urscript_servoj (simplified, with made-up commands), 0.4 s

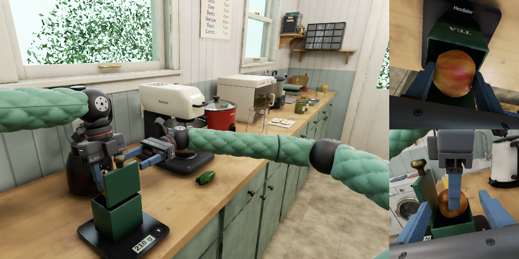R joints 83 7 -85 83 -13 60 -85, 636 349 187, -70 71 -5, 71 70 0, 73. L joints -29 112 34 121 121 -83 -95, 574 402 160, -17 -17 -97, 71 -71 0, 55. Torso joints 611. Camera 5 260 497, 94 -14 -32, -14 -99 1
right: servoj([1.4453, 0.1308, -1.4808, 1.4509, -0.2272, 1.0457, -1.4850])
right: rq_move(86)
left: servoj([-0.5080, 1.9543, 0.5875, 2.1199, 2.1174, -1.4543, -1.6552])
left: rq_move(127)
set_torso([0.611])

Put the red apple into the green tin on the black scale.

right: servoj([1.5708, 0.2056, -1.5227, 1.5105, -0.2609, 1.0746, -1.4122])
left: servoj([-0.5442, 1.9462, 0.5583, 2.1579, 2.0714, -1.3916, -1.6403])
left: rq_move(148)
set_torso([0.608])
